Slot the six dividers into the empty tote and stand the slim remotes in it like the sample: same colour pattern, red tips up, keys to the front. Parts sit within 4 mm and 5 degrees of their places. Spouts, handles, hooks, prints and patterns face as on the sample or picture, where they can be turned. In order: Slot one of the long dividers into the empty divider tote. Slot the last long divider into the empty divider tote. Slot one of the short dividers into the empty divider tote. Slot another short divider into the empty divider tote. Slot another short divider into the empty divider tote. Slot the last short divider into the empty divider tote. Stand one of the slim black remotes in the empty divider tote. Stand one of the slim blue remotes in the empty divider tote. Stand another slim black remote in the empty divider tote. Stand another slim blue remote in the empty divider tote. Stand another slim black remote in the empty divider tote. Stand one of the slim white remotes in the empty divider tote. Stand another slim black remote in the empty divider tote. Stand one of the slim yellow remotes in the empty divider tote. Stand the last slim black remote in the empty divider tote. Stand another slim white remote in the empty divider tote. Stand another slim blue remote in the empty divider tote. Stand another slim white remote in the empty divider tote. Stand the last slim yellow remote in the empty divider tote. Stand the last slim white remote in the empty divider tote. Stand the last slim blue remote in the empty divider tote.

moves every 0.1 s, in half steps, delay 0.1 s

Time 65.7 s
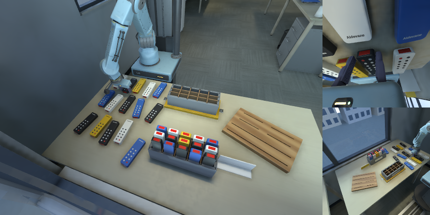C549 R432653424507598519407500536050e467537439

R500500500500500500460
R500498500500500500460
hold
hold
hold
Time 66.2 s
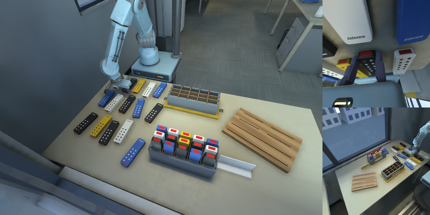C549 R432653424508598519407501536039e467537439

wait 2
R500494500
R504486499
R517462495494500503500
R531436486486500505500
R554410478476498507500
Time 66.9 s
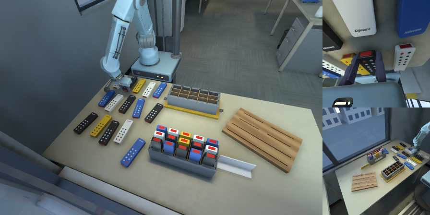C549 R434647423507599516407501536039e469534443

R570396471470498507500
R581394469465498507500
R588400464459498504500
R594412462455500499500
R597428462453500498500
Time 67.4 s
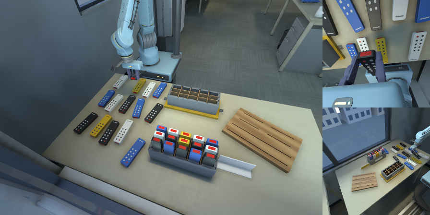C549 R455620414502599483406507533039e479516474

R598446460452502497500
R597460462452502494500
R592468463452502494500
R587470466453502498500
R577472467453504504500
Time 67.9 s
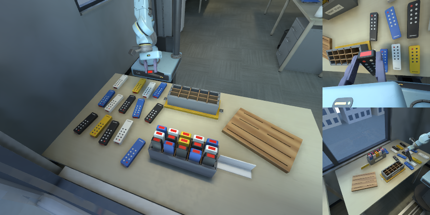C549 R480607404504581442407525528039e476510492

R570472471455506511500e534504498
R564474474456510518500
R557476478459512526500
R553476479461512532500
R546476481463514536500
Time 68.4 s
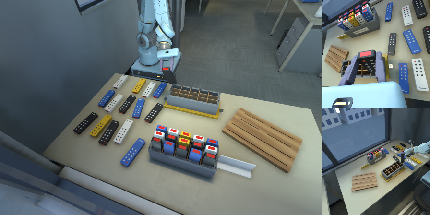C549 R498601397489551415405520525039e488512492

R538480482467514535500
R531486486471512531500
R519498488480508522500
R511508489489504514500
R503514492496502507500
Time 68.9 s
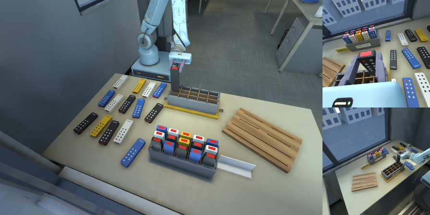C549 R506597393469523408405502532039e511520488

R500516494
R499510496
hold
hold
hold
hold
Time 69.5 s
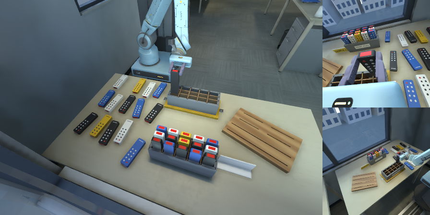C549 R506600391468522408405500533039e516523486

R499500501497500500500
R500502503
R500508503
R500514503
R500526500
R500538500e537528484
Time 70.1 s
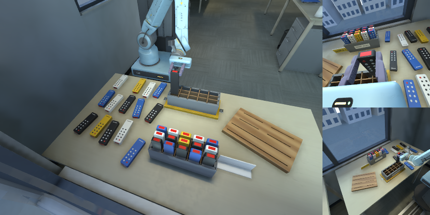C549 R506601392468521407405501533039e517524485

R500550500e544536477
R501558501
R499560499
R500556500
R500546500
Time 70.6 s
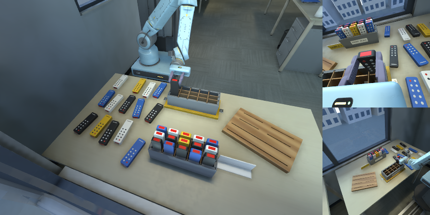C549 R506615392468520407405501533039e528533478

R500534500
R500520500
R500510500
hold
hold
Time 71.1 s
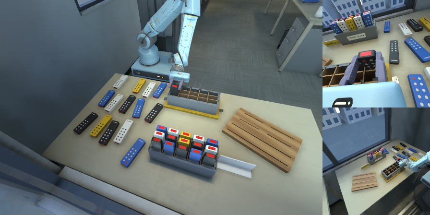C549 R506623392468520407405501533039e533540473

R500500500500500500500
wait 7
R500500500500500500511
hold
hold
hold
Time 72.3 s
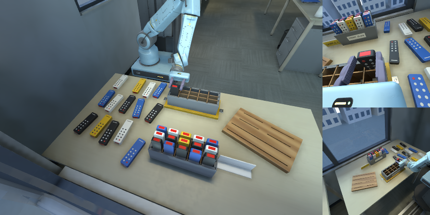C549 R506623392468520407405501533050e533540474

hold
R500498500
R500494500
R501478501501500501500
R501456504
R500444506503500497500
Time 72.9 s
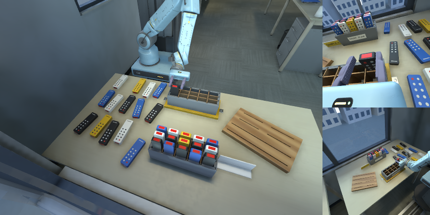C549 R507619392468521407405500533050e532538475

R498448507506498492500
R493464507514496483500
R487486510523494475500
R483504508530494468500
R480516511534494464500
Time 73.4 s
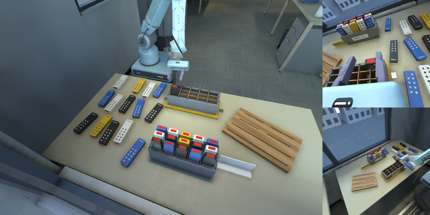C549 R505610394476537410405510530050e514523482

R477520514537494464500
R474520517539494465500
R474518517540494467500
R473518518541496471500
R471518519543498475500
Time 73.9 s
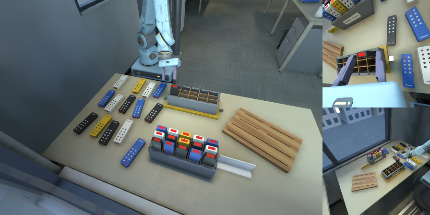C549 R498615398497570429410529532050e492515482

R470518521544498479500
R470518521545496484500
R470518521545496486500
R470518521547496491500
R469518522548496495500
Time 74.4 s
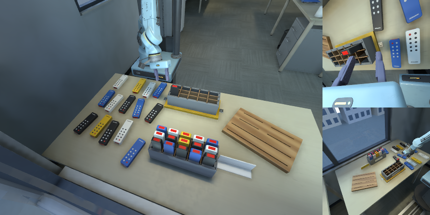C549 R490620404512592463414528543050e484514480

R469528525550494499500
R467540524549494502500
R470560521547492505500
R476576518540492506500
R483576514528494506500
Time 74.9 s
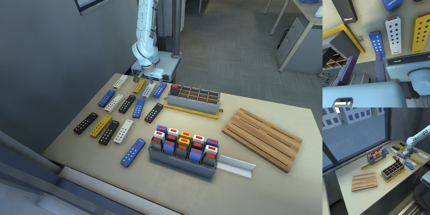C549 R482631410511599506411507546050e489521464

R487566510517496503500
R494546506510496502500
R497526500
R500510500
hold
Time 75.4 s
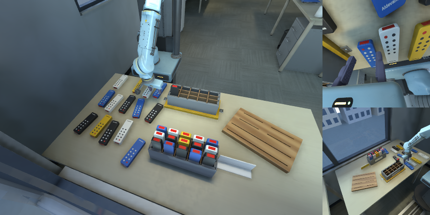C549 R479644411509598519410500543050e492531450

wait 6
R501500499
hold
hold
hold
R500502500
R500508500
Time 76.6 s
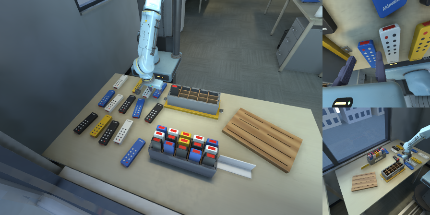C549 R480644411509598519410500543050e492531449

R501518499
R501528499
R503534500
R504532499
R504522499
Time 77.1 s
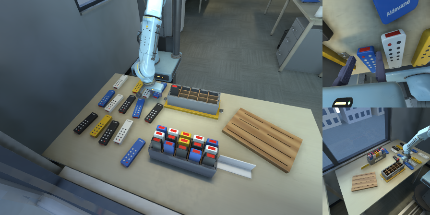C549 R480651411509598519410500543050e493534446

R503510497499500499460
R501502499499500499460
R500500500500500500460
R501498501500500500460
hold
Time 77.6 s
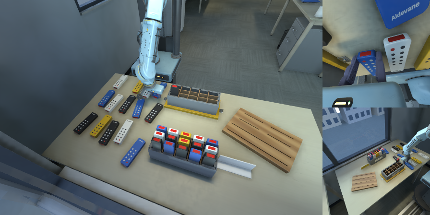C549 R481653411509598518410500543039e493536444

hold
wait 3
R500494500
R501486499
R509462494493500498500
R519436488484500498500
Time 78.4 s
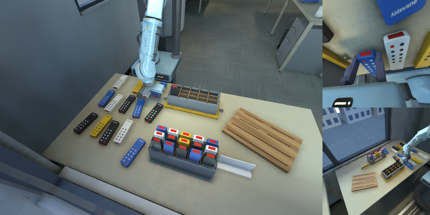C549 R481651410509598518410501543039e493535445

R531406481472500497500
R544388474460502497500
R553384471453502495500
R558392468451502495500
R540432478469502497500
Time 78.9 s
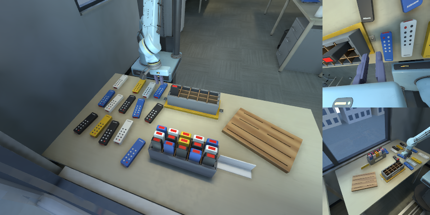C549 R492623404513598484411518541010e491520469

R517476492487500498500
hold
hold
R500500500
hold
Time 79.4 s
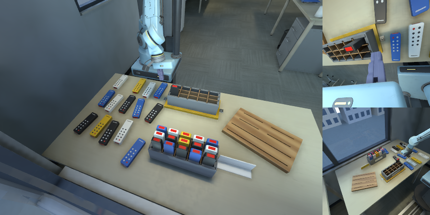C549 R496618402514596474411523539000e489516477

hold
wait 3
R500496500500500500540
R500492500500500500540
R500494500500500500540
R500498500500500500540
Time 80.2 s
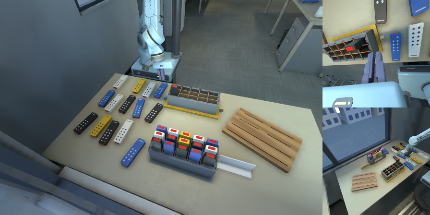C549 R496617402514596474411523539010e489516477

R503500497497498497500
R504502493493498496500
R504504484486498491500
R505506479482498490500
R500508475479500493500
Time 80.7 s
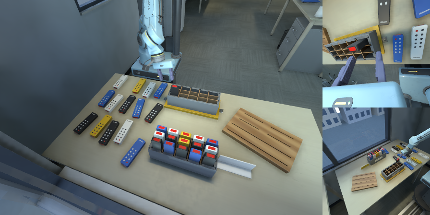C549 R497617400518594469411529537050e487516477

R496510473476500495500
R489510474477502503500
R480510477482504507500
R479512481484504513500
R472516485487506515500
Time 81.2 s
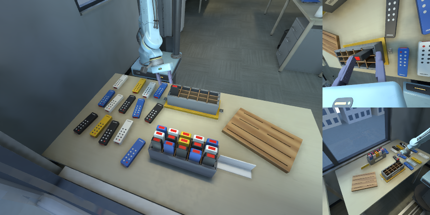C549 R495619393518586451412536531050e481516473

R470518493493508518500
R468518495500508520500
R477518500503504517500
R480514503505504514500
R482512504506504511500
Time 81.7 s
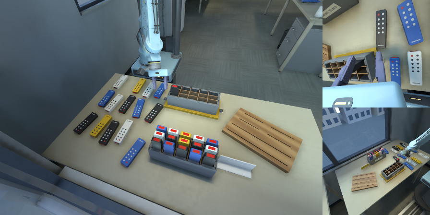C549 R487624391501585447409524535050e484518469

R486510505506504511500
R479518510510504513500
R477524517517504514500e584532494
R478526524524506513500e588540490
R480528528530506510500e575542485
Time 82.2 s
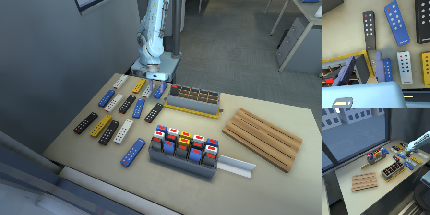C549 R482629394490589455409510540050e503524469

R484528532534504506500
R490528535535502499500
R498526538537500492500
R504524538538500485500
R509518533534500481500
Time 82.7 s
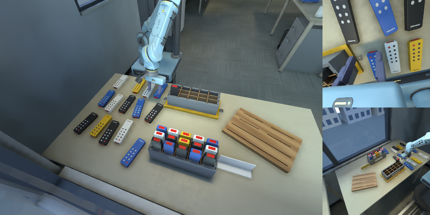C549 R478636403487598485410495542050e515532463

R510514527529500478500
R510518521521498482500
R508526514513500487500
R506526506507500493500
R501520501
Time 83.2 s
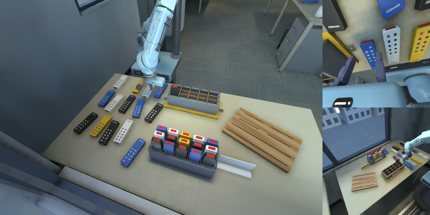C549 R481642410503600508409499541050e510534455

R500512500
hold
hold
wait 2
R500504500
R500508500
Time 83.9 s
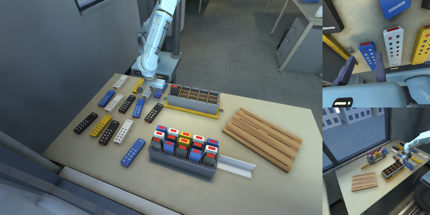C549 R481644410504599509409500541050e509536453

R500518500499500499500
R503528500
R503534500
R504532499
R504522499
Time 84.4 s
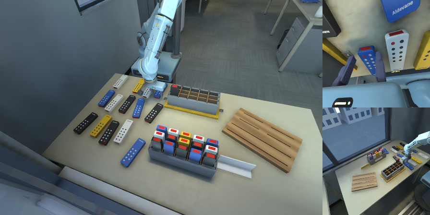C549 R482650410505599509409501541050e510539449

R503512497500500500460
R501504499500500500460
R500498500500500500460
R500498500500500500460
hold
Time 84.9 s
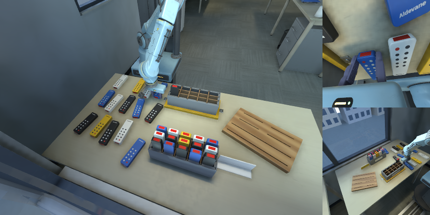C549 R482653409505599509409501541039e510541448

R500500500
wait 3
R500494500
R501484499499500499500
R507462499493500496500
R513438496485500493500
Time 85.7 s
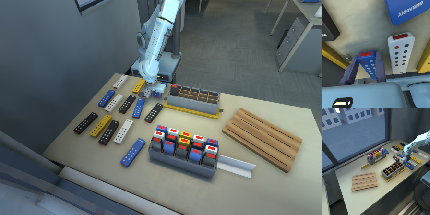C549 R482652409505600508409501541039e510540449

R524412490473500490500
R534392486462500487500
R541384485455500488500
R544388485453500492500
R544404485455500497500
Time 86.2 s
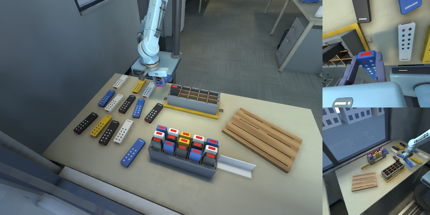C549 R489627407515597480410521538039e500521472

R544424485455500502500
R544448482455500508500
R544466485456500512500
R540474486457502516500
R538474485459504521500
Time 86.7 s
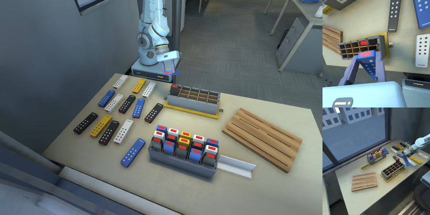C549 R501609402511581442409531526039e490512491

R540474486459504524500e518504502
R541474488459504526500
R536474488459508529500
R537474489460510531500
R538474491460512531500
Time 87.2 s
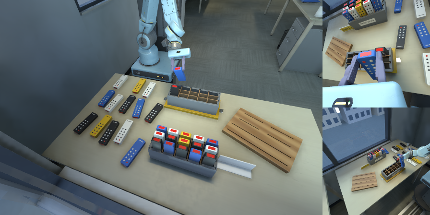C549 R512602399493553416404518520039e496514492

R534474489460514528500
R527480482463516525500
R517492472470516521500
R506506460477512514500
R496514456486506508500
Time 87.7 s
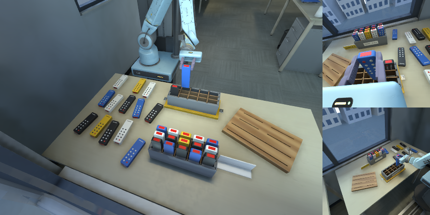C549 R520597394471518406405502530039e520524491

R492512466493502504500
R493506482
R497504494500500500500
R499502499
hold
